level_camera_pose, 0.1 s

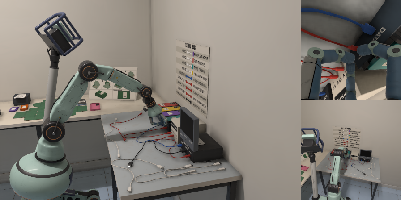R 57 665 1593, 41 91 11, 88 -42 23, 14, tips 0 -1 126, 19 11 134, -19 11 134. Base. Camera 710, -1 30 95, 100 2 0
R514666648541591511588458523014t500500500i500500500m500500500 B500500500

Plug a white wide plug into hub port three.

R505661653538591515585459533031t500478508i502501498m498501498
